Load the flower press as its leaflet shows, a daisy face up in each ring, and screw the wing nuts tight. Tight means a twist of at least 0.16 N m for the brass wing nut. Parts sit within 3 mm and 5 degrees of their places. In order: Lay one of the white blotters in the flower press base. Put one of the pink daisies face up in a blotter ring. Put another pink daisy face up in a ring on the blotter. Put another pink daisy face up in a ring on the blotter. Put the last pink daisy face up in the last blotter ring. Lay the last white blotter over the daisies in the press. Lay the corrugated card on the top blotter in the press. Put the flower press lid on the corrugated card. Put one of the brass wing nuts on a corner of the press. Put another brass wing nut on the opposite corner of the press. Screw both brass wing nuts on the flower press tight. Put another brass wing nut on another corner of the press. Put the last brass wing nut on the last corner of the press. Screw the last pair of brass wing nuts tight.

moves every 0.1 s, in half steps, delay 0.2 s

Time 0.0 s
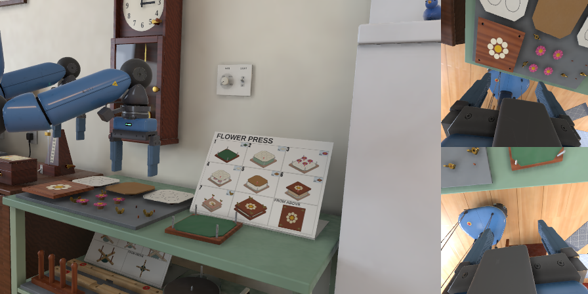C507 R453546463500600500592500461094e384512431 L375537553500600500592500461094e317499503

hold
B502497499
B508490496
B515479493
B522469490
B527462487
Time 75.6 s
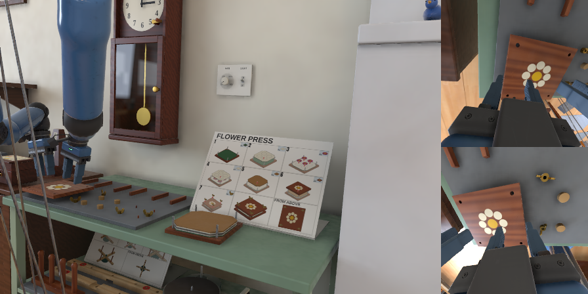C507 R376575559482598510586521453047e416515478 L346575575518598490586479453047e340529502

hold
R498510499 L500510500
R498522499 L500520500500502500500
R500532500 L500530500
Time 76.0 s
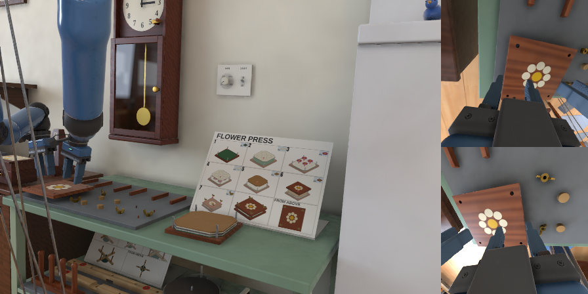C507 R376575559482598510586521453047e416515478 L346575575518598490586479453047e340529502

R500536500 L502536501
R496528502500502500500 L503528500
R492514504 L507516498
R491504506500500500500 L509506494
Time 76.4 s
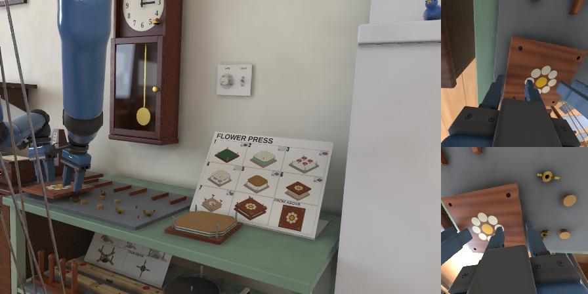C507 R376582559482598510586521453047e416514479 L346582575518598490586479453047e340529501

R491500506 L510500493
R492492504 L508490496
R493480502 L509482494
R503464500 L517468490
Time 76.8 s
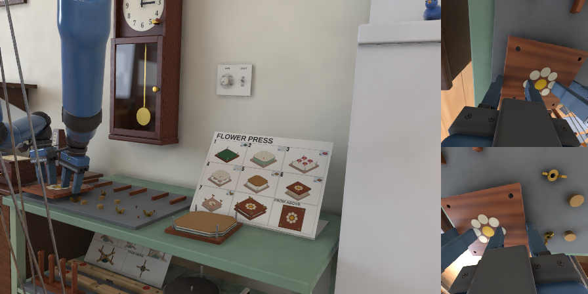C507 R374583559482598510586520453048e415512481 L348583575518598491586480453048e340529500

R519454492 L532460481
R547462478 L560468467
R571478466502498504500 L584482456498498496500
R586490460 L599492449
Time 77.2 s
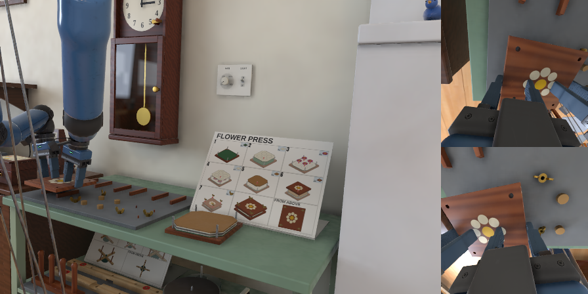C507 R378577558483598509586519453049e416515478 L352576573517598491586481453049e341529499

R593494457502498504500 L604498448
R593496457502498501500 L605500447497498498500
R593498457502498501500 L605498447
R594498456 L605498447
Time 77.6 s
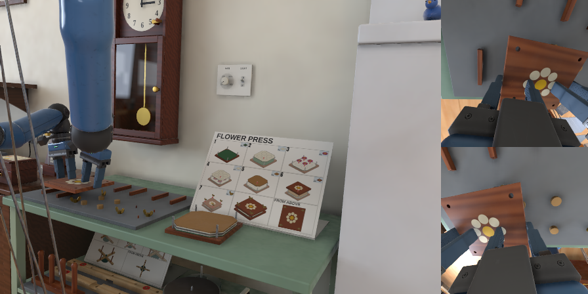C507 R399575548482598509586520454049e426523467 L372575563517598491587481454049e343530492

R594496456502498504500 L605498447499500494500
R594496456 L607498445
R594498456502498501500 L607498445498498496500
R594498456 L605498447
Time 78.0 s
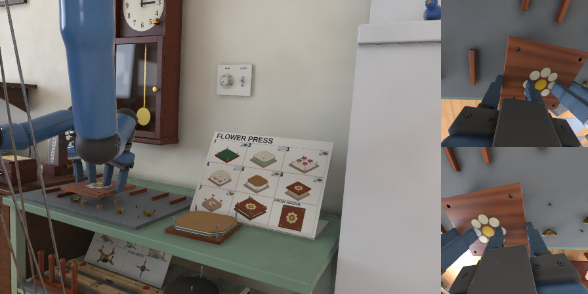C507 R421575538482598509587520455049e434528455 L394575552517598492587481455049e344531489

R594498456502498501500 L607498448
R594498456 L605498447498498496500
R594498456502498501500 L605496447
R595498454 L607496445
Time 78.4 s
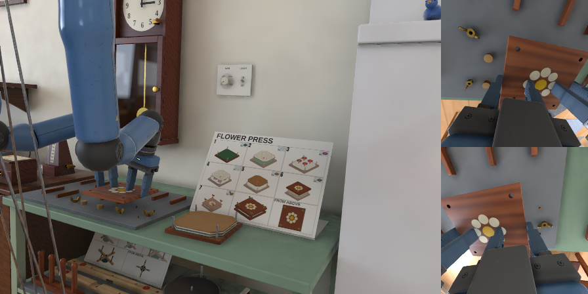C507 R442575527482598509588520456049e438530446 L415575541516598492588482456049e349530490

R595498454502498501500 L608496446
R595498454 L607496448498498493500
R594498456500498503500 L607496448
R595498454500498503500 L608496446498500496500
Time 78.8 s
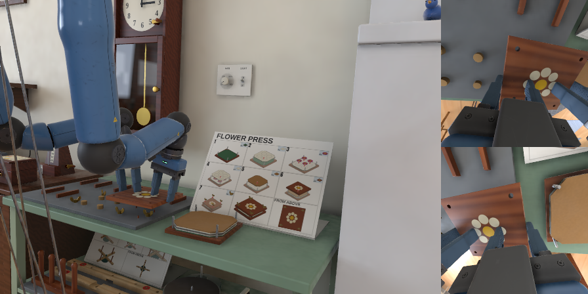C507 R464575517482598509588520457049e440530441 L437575530517598492589482458049e358529493

R595500454502498501500 L608494446498500496500
R595500454502498501500 L608494446498498496500
R592498454 L605494447
R591498456502498501500 L604494448
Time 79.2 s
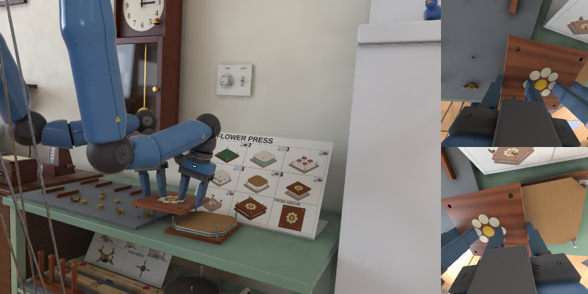C507 R486575507481598508589520459049e445530442 L459575520517598492589481459049e372524495

R584500458 L596494452499500494500
R561498469 L573494463
R534498481499498502500 L549494475498500496500
R513498492 L526494485
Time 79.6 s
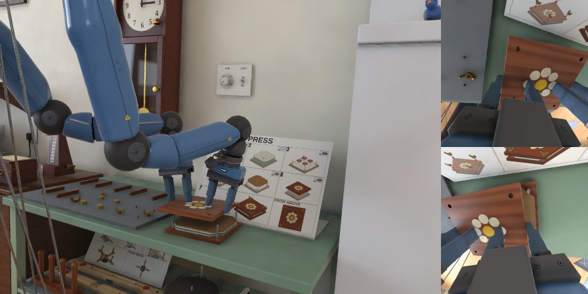C507 R507575497481598509589521460048e453528444 L479575510517598492590481460048e389516495

R498498499
R493498500502500501500
hold
R493500502 L508494496
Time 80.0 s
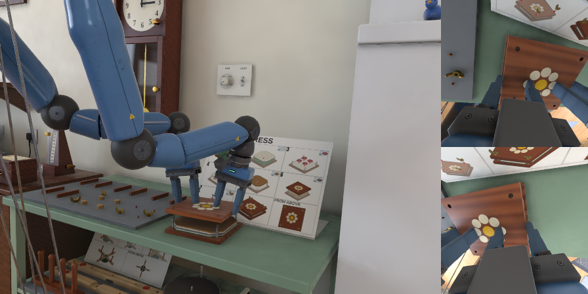C507 R510575495482598508590520460049e456527445 L482575508517598492590481460048e394512494

hold
R494502501 L508496496
R494506501 L508500496
R494510501 L508504496
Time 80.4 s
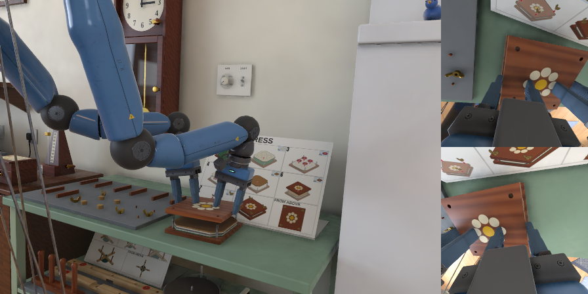C507 R510575495482598508590520460049e456527445 L483575508517598492590481460048e394513494

R493514500500502503500 L508506496
R493514500 L508508496
R494512501 L508508496
R493508502 L508504496
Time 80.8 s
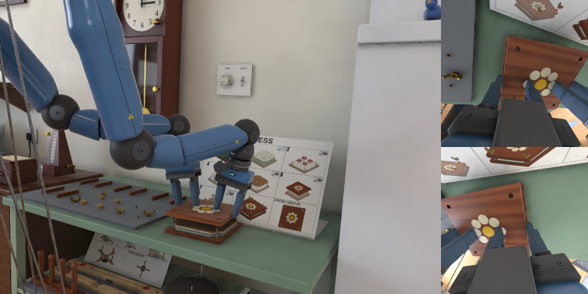C507 R510578495482598508589520459049e456527445 L483578508517598492590481460048e395512494

R493506502 L508500496
hold
L508496496
hold
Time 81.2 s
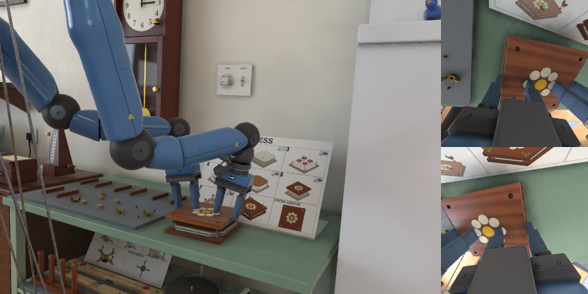C507 R511580495482598508589520459049e456527444 L483579508517598492590481460048e395512494

hold
R493504502 L508498496
R493508502 L507504498
R494512501 L507508498
R494514501 L507510498
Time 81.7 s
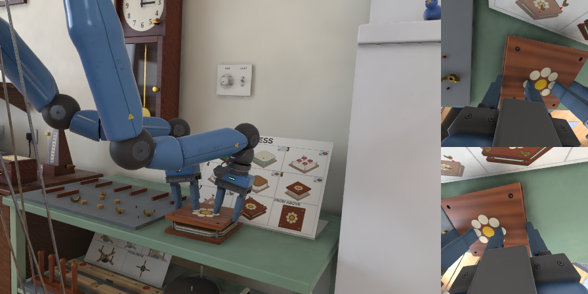C507 R511580495482598508589520459049e456527444 L483580508517598492590481460048e395512494

R498510499 L504504498
R501502498 L497496500
R502486497502498501500 L489484504
R500472497500496500500 L480474507500502500500
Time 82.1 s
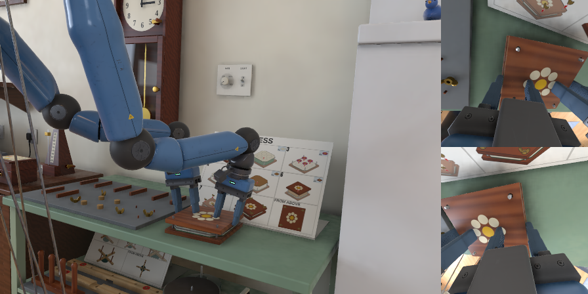C507 R511583495481598508589520460047e456527444 L483582508518598492589480460047e395512495

R477470508500490497500 L458472513502508501500
R450474517501482496500 L434474521503514502500
R426484525500476493500 L412486526505520506500
R414496530499472492500 L397498530507522508500
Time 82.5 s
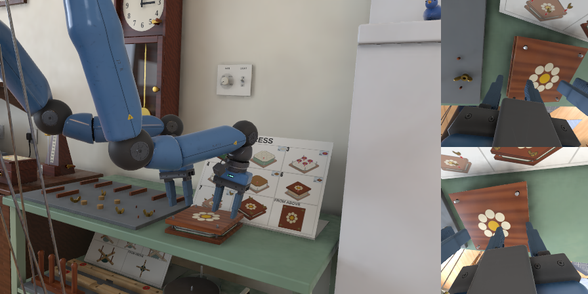C507 R508578496482598507592519465047e455528444 L476577510518598492588480456047e390516494

R409502534499470492500 L393504532507522508500
R409502534499470492500 L393504532506524509500
R410502532500470493500 L393504532506524509500
R410502532500470493500 L393504532506524509500
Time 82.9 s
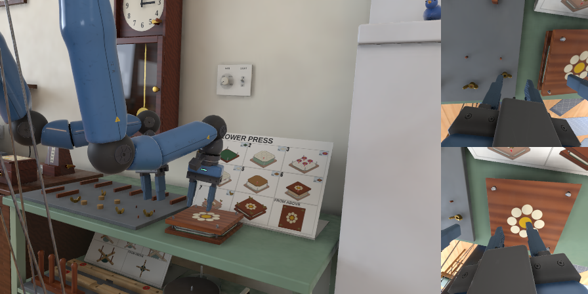C507 R489577503488599503598512486047e446530441 L454576517512599494580487441047e374524493

R407500533499470492500 L393502532507524508500
R409500534500470490500 L395502533507524508500
R413502532500470493500 L396504532506524509500
R420502530500472493500 L404504530504522508500
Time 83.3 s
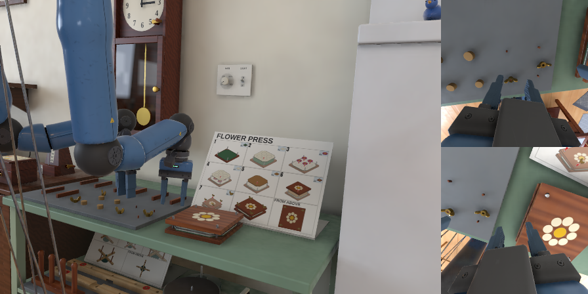C507 R469577510495600500599505509047e439530438 L430577524506600497568494427047e358529490

R440500523501480496500 L430502523504516505500
R464500515501480498500 L456502515504510505500
R484500508500450500500 L480500507
R496500502500414500500 L494500501
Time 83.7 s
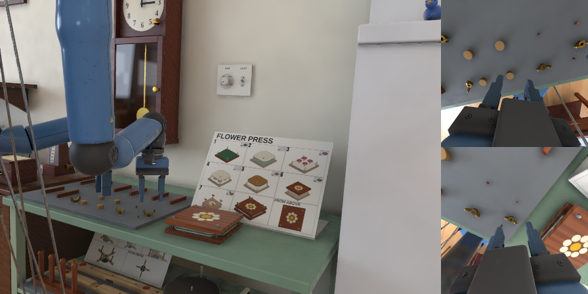C507 R453577516500600500596500528047e437531438 L412577529501600499557499418047e347531486

R500500500500398500500
R501500498500402500500
R500498500500440500500
R500498500500480500500
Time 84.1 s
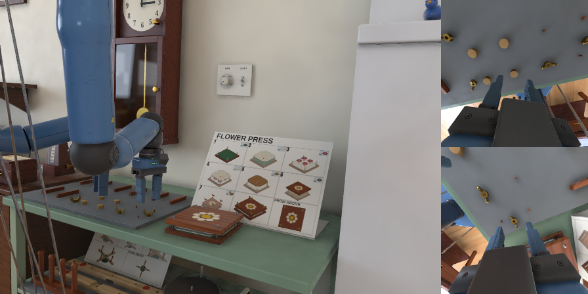C507 R452577517500600500561500580047e437531439 L411577530500600500556500417047e346531485

R500500500
hold
hold
hold
R498506499500500500474
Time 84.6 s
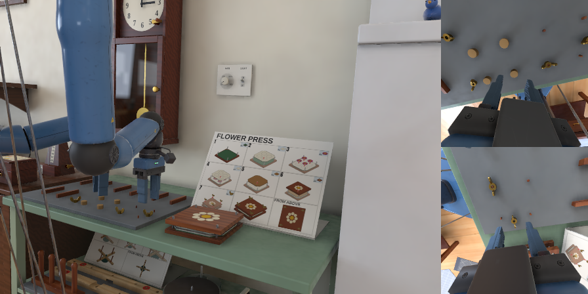C507 R452577517500600500546500589047e437531439 L411577530500600500556500417047e346531485

R498512499
R500518500500498500500
R501524498500496500500
R500528497
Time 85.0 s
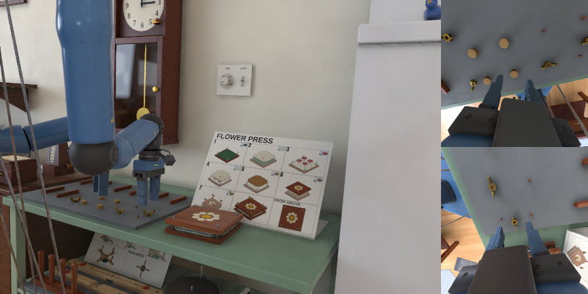C507 R452579516500600500545500589043e437531439 L411577530500600500556500417047e346531485

R498526499500498500500
R500520500
R500514500
hold
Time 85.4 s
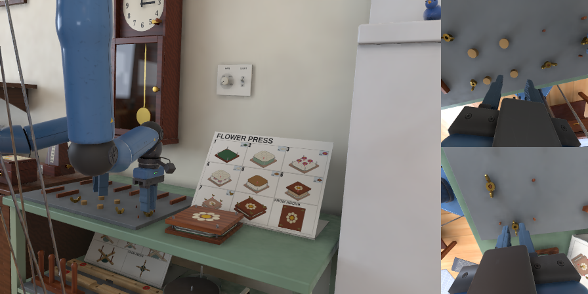C507 R452585516500600500543500590021e437531438 L411577530500600500556500417047e346531485

hold
hold
hold
R500500500500500500479 L500500500500500500474
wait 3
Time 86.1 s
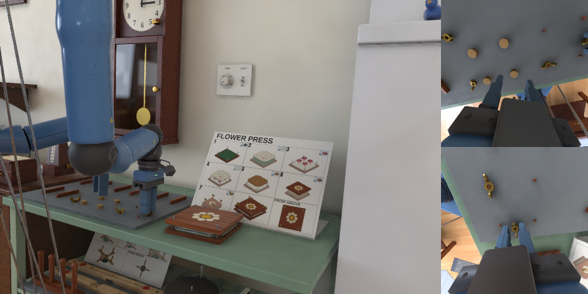C507 R452587516500600500543500590021e437531438 L411577530500600500556500417047e346531485

hold
hold
R500498500
R500490500 L492500504
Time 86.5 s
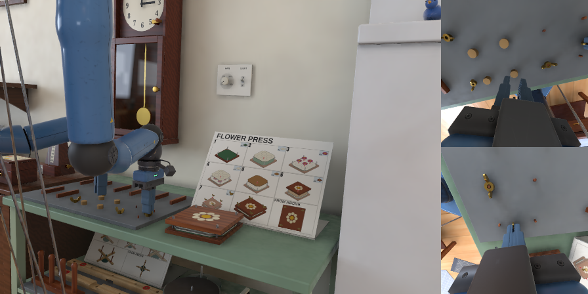C507 R452587516500600500543500590003e437531438 L411577530500600500556500417021e346531485

R500480500 L483500510
R496462502 L470500517
R491448506500504500500 L458498523
R474452515500510500500 L451498525
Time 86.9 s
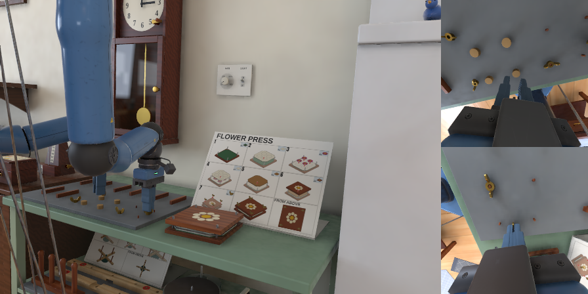C507 R452584516500600500543500590003e437531438 L409577531500600500556500417021e345531485

R454466525500516500500 L449500527
R439482534499522502500 L448500529
R430496540499524502500 L448500529
R426500542500526500500 L451500528
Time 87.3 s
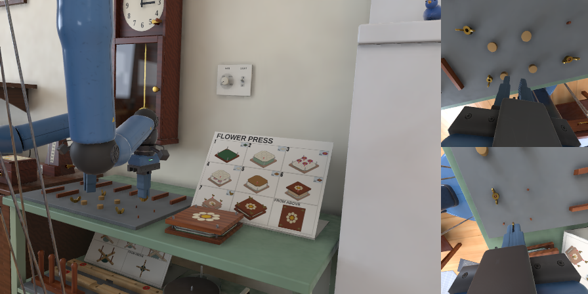C507 R446575519501600500550500587003e437530441 L399577536500600500556500417021e341531482

R431500538502524501500 L455500526
R449500527502518501500 L467500517
R470498517502518501500 L480500510
R487498508500542500500 L489500504
